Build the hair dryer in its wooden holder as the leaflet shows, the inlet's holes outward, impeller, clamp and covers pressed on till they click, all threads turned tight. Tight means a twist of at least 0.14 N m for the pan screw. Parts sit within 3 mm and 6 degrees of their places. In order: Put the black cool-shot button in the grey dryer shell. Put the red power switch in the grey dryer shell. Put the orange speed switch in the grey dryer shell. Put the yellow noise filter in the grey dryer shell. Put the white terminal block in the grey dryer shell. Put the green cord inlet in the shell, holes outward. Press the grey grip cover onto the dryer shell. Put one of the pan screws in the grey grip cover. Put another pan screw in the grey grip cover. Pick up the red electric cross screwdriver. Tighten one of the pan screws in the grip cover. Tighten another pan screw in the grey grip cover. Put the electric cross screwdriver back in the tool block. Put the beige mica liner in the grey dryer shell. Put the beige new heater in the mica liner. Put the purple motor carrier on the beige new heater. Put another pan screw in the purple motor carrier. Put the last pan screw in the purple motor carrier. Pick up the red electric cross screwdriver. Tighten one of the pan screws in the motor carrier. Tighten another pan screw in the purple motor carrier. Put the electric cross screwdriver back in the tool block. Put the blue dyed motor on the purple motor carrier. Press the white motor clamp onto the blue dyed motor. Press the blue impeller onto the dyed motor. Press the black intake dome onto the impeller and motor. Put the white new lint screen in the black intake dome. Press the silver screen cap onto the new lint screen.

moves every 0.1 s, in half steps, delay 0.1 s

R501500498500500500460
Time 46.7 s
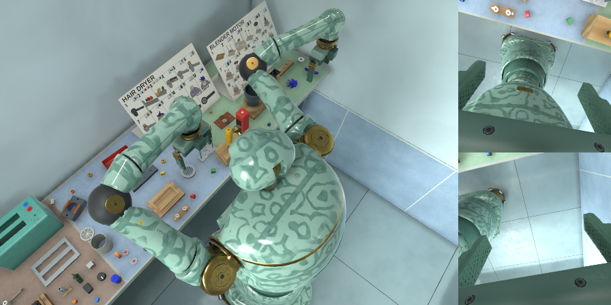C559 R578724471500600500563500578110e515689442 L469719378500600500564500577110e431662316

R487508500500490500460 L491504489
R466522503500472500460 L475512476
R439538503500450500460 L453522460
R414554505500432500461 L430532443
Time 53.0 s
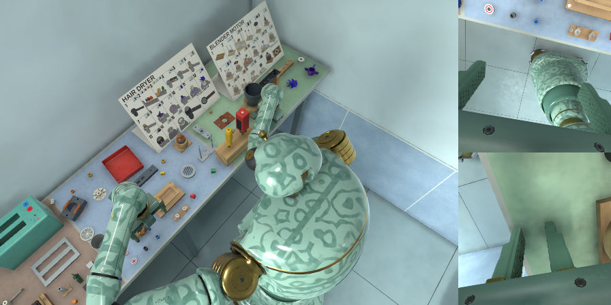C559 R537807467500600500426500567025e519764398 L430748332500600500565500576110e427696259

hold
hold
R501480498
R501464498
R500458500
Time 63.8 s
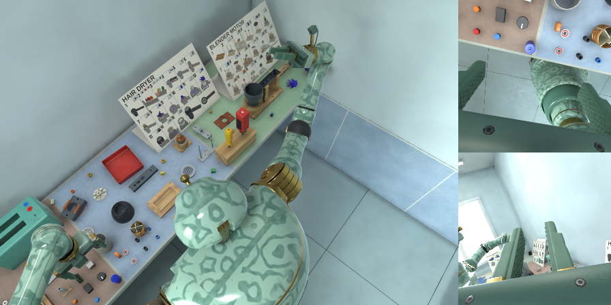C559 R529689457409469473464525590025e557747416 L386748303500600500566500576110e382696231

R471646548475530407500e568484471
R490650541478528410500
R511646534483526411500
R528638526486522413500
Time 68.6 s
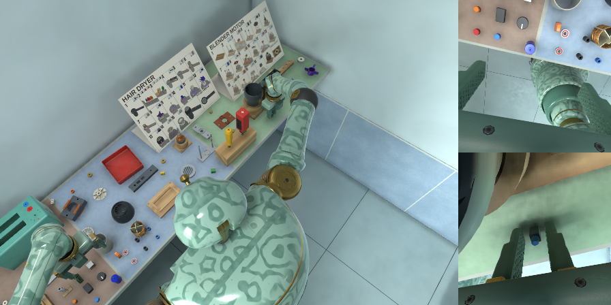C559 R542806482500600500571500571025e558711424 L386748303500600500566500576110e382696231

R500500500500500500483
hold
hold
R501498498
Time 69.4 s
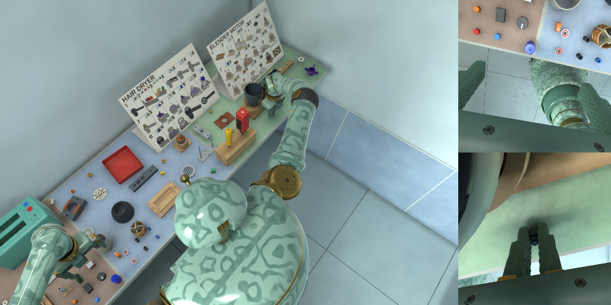C559 R542804482500600500570500571010e559710423 L386748303500600500566500576110e382696231

R501436498
R501434498
R501434498500500500500
R501434498
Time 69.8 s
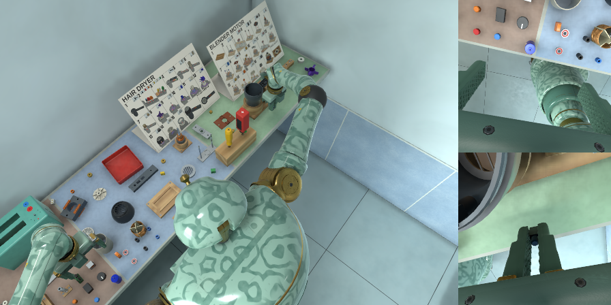C559 R542792482500600500571500571010e564704421 L386748303500600500566500576110e382696231

R501432498e519480487
R501424498
R501416498
R500420500
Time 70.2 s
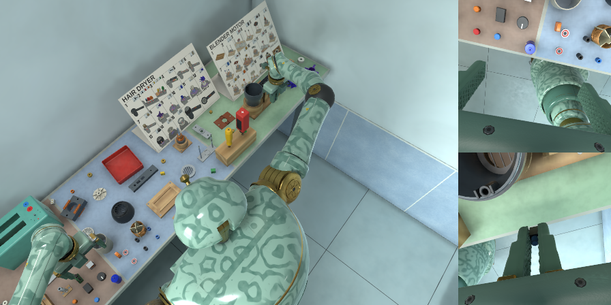C559 R542777482500600500571500571010e568699418 L386748303500600500566500576110e382696231

R501436498
R501464498
hold
hold
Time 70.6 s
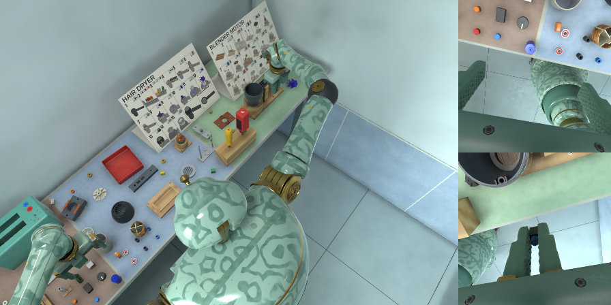C559 R542763482500600500570500571010e568693416 L386748303500600500566500576110e382696231

R500500500
R500498500
hold
B499496500
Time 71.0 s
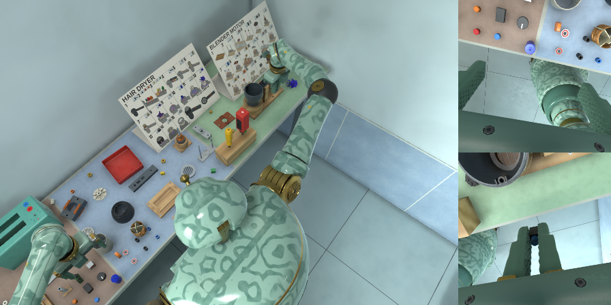C559 R542763482500600500570500571010e568693416 L386748303500600500566500576110e382696231

B497489500
B494480500
B491473500
B490467500
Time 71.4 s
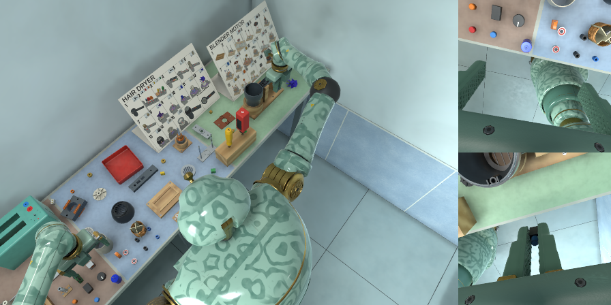C559 R545763484500600500570500571010e572693419 L389748306500600500566500576110e386696233

B489462501
B487458501
B486457500
B487456500
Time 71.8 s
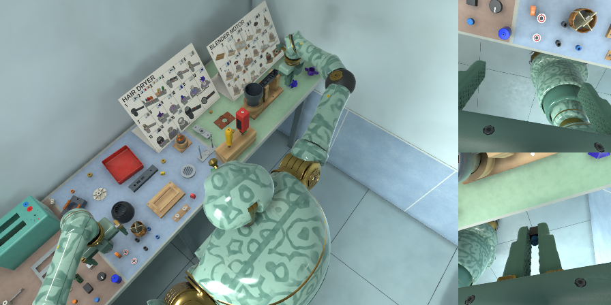C559 R559763493500600500570500571010e586693428 L403748315500600500565500576110e400696242

B487457500
B488460501
B489465500
B491470500
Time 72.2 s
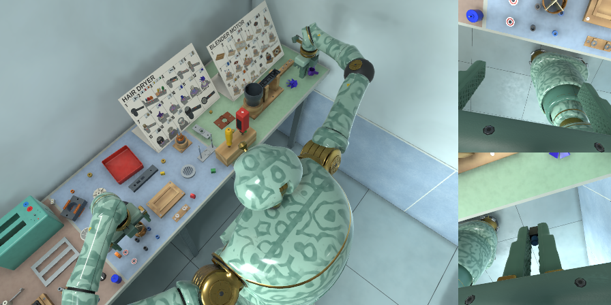C559 R576764504500600500570501571010e602693438 L420748325500600500565500576110e417696252

B493476500
R498498499501500498500 B495484500
B498492500
hold
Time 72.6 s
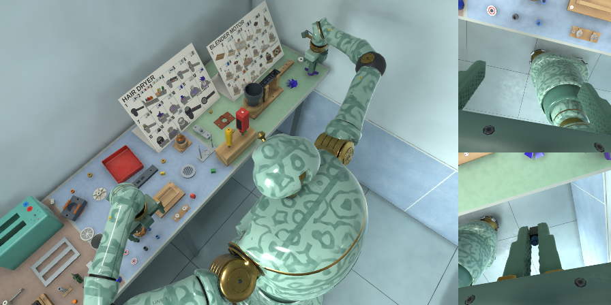C559 R585764510500600500570500571010e611693444 L429748331499600500565500576110e426696258

hold
hold
hold
hold
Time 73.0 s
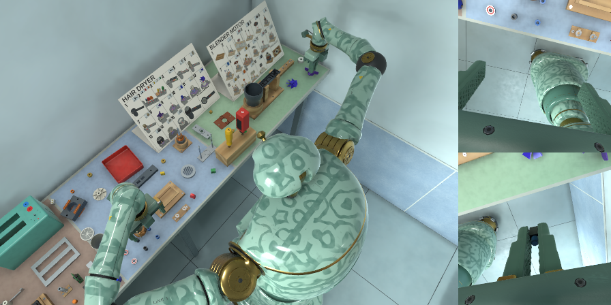C559 R585763510500600500570500571010e611693444 L429748331500600500565500576110e426696258

hold
R504498498
R513496497500498500500
R520496498500496500500
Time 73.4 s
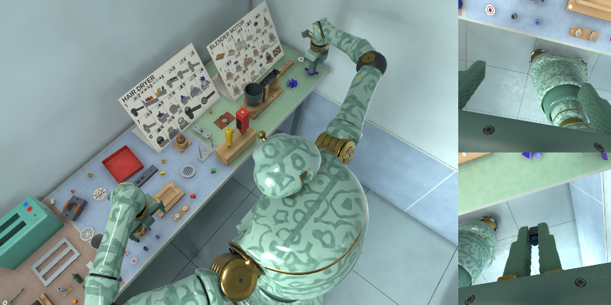C559 R585763510500600500570500571010e612693444 L429748331500600500565500576110e426696258

R525494498500494500500e519512492
R528496494500492500500e523514491
R531498494500492500500e525514489
R532500493500490500500e525514489
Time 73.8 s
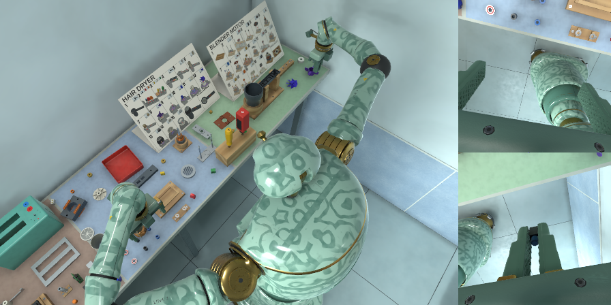C559 R590763509500600500567500574010e616694442 L429748331500600500565500576110e426696258

R530502491500488500500e525518489
R526506490500486500500e523518488
R522510489500484500500e522520489
R517512488498482499500e520522488
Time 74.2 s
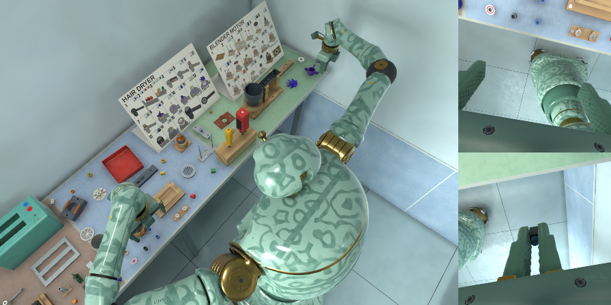C559 R597763508500600500560500580010e621698440 L429748331500600500565500576110e426696258

R510516488498478499500e516526493
R499520489500470500500e514530496
R484518492500464500500e507536501
R468512497500462500500e499540504
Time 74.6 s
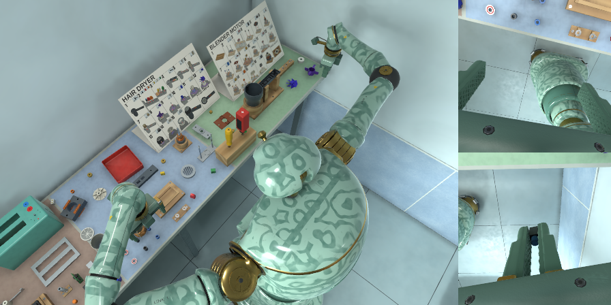C559 R598767505500600500545500589010e625704438 L429748331500600500565500576110e426696258

R457506501500462500500e490542512
R451498503500464500500
R449488505500466500500
R451482506500468500500e471530523
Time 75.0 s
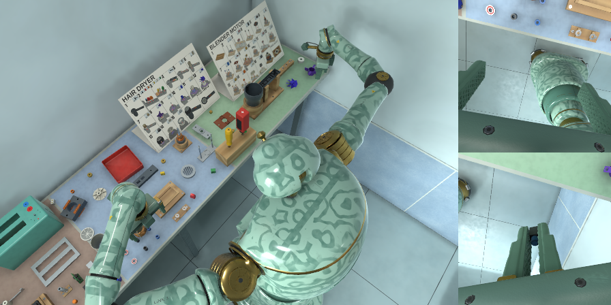C559 R590768506500600500518500598010e623712441 L429748331500600500565500576110e426696258

R453476510500470500500
R454472512500474500500e464514525
R457470508500476500500e468498520
R462464508500478500500e472486518
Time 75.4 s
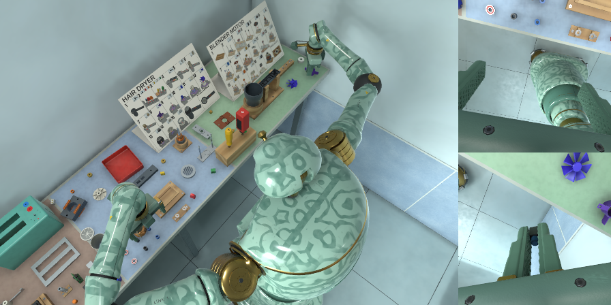C559 R580764507500600500496500600010e616717445 L430748331500600500565500576110e426696258

R469466506500482500500
R475472505500486500500
R481476505500488500500
R485480503502492501500
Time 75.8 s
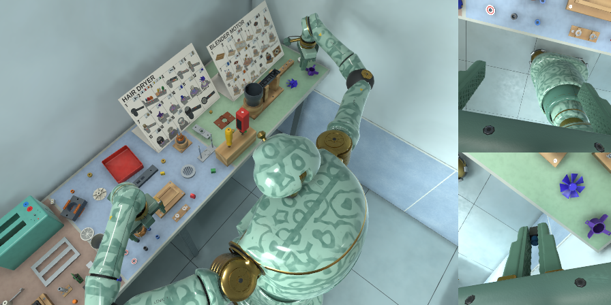C559 R572757509500600499482501598010e610716449 L429748331500600500565500576110e426696258

R490488502503496500500
R494494501500498500500
hold
hold
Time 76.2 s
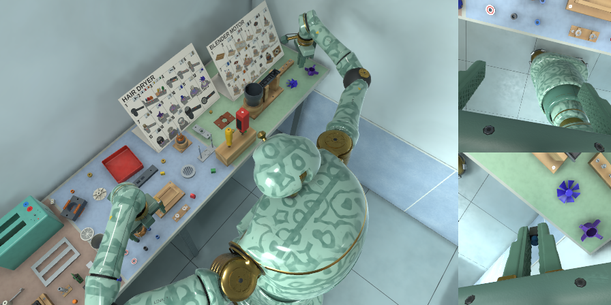C559 R570754510500600500478500597010e608715450 L429748331500600500565500576110e426696258

hold
R481502498500492500500
R457508498500482500500
R428514500501470498500
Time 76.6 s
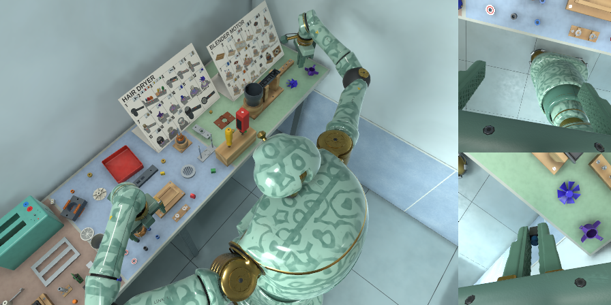C559 R568754510500600500476500597010e607715450 L430748331500600500565500576110e426696258

R406518498500462500500
R400518498500460500500
R409518497502462501500
R426514499502470501500
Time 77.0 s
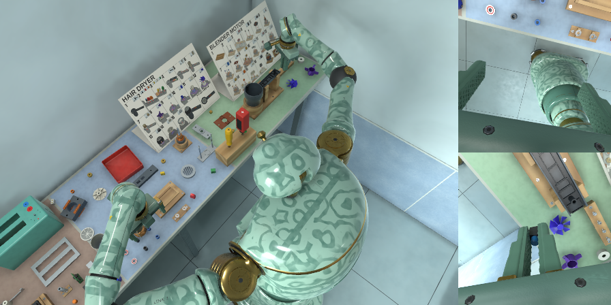C559 R550758509500600500452501588010e595717454 L429748331500600500565500576110e426696258

R443510497502476501500
R452510499502480501500
R454512499500482500500
R454514499500480500500
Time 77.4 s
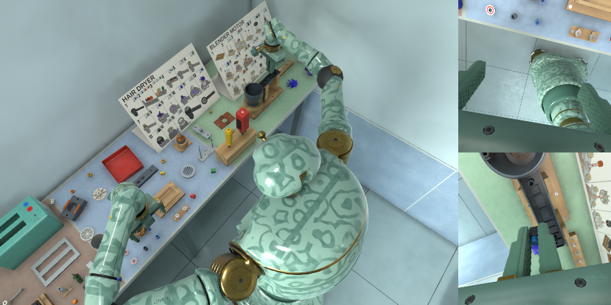C559 R536761509500600500435500576010e585718456 L429748331500600500565500576110e426696258

R454516499500482500500
R463520498500486500500
R473522498502488501500
R486514499
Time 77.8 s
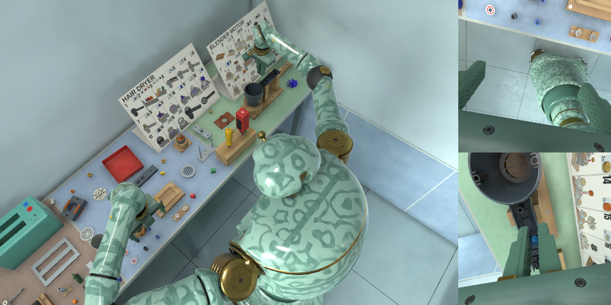C559 R527765509500600500426500567010e576719456 L429748331500600500565500576110e426696258

hold
hold
R517502488
R532510480
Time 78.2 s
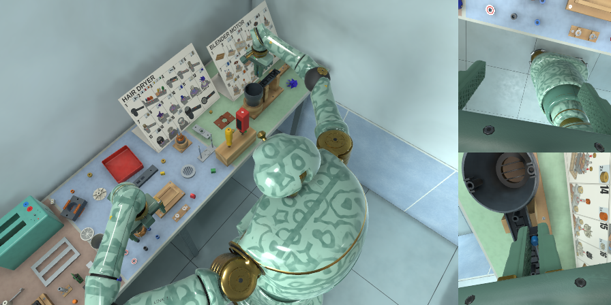C559 R525767509500600500424499565010e575720456 L429748331500600500565500576110e426696258

R531526484
R518538491
R507538495
R501530498
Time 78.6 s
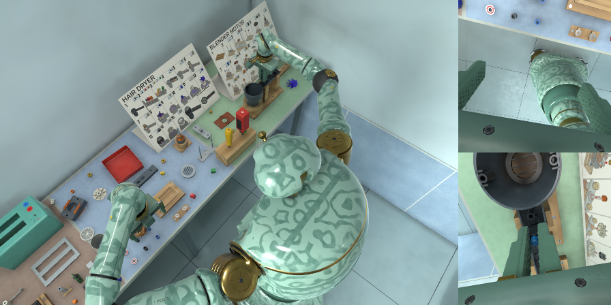C559 R530772506500600501424499565010e583723456 L430748331500600500565500576110e426696258

R501522498
R501518498
R500510500
R500504500
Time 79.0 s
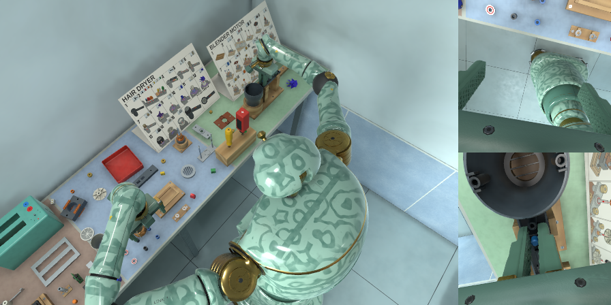C559 R530778505500600501424499565010e583726455 L429748331500600500565500576110e426696258

hold
hold
R500500500500500500517
hold
hold
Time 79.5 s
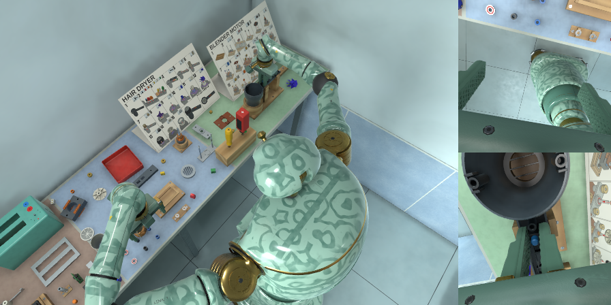C559 R530778505500600500424499565026e583726455 L429748331500600500565500576110e426696258

R501496498
R500474500
R500446500
R501414498
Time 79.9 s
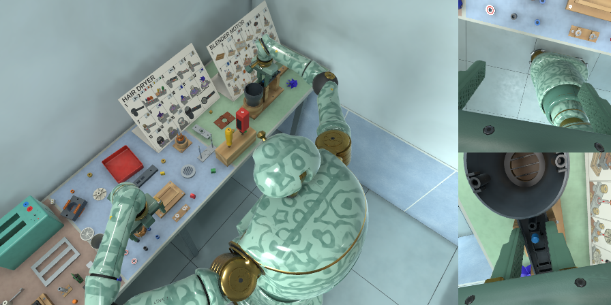C559 R530776506500600500424500565027e583725455 L429748331500600500565500576110e426696258

R500392497
R493380489498496499500
R485382474498490499500e487430500
R466408446500476500500e501438496
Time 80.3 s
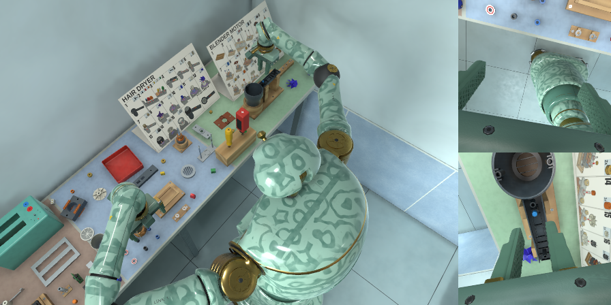C559 R530754505500600500423500564027e582715456 L429748331500600500565500576110e426696258

R449442417500464500500e500460497
R438476399498456499500
R432496394498452499500
R431510392498452499500
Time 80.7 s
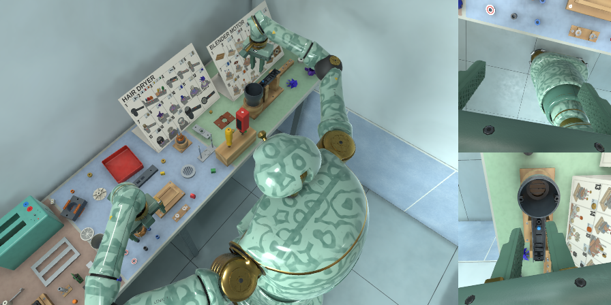C559 R520740489500600501410500544027e581705456 L429748331500600500565500576110e426696258

R433510390499452502500
R433510390499450502500
R431510389497450500500
R430510390497452500500
